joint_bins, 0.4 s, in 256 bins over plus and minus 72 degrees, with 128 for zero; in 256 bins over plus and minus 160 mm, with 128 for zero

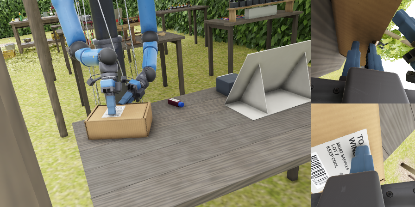R joints -18 12 87 -16 -76 -49, 589 -115 99, 44 -15 -89, 82 -34 46, 0. L joints -21 -8 82 78 -31 12, 470 -51 69, 57 -75 -34, 35 -15 93, 14. Torso joints 768. Base. Camera 1612 -206 536, -89 24 -39, 30 95 -11

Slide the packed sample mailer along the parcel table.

131 135 118 129 132 126 0 130 135 121 128 126 127 39 128 128 128 128
